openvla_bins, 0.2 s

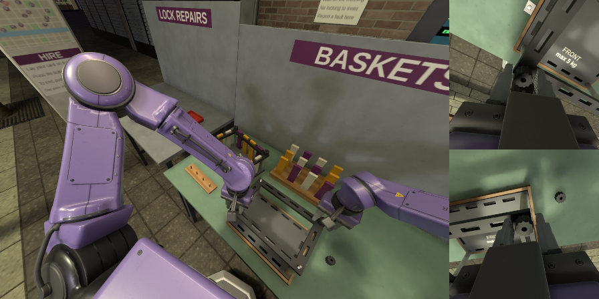R 340 247 516, 0 71 71, 71 49 -50, 38. L 39 211 553, 0 71 71, 91 29 -29, 38. Base. Camera 1506, 0 -71 -71

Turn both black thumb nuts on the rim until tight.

128 128 128 128 127 127 102 128 128 128 128 128 127 102 128 128 128
